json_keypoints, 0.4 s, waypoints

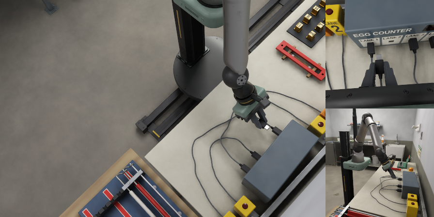R 525 -297 67, 55 3 -84, 5 -100 0, 17. Camera 681 -697 1204, -35 17 -92, 68 72 -13
{"arm": {"points": [458.9, -299.9, 167.4, 523.6, -278.3, 67.0, 525.6, -315.1, 67.1]}}

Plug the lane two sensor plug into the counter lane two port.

{"arm": {"points": [485.4, -334.6, 145.5, 550.2, -320.0, 45.0, 551.7, -339.9, 45.1]}}
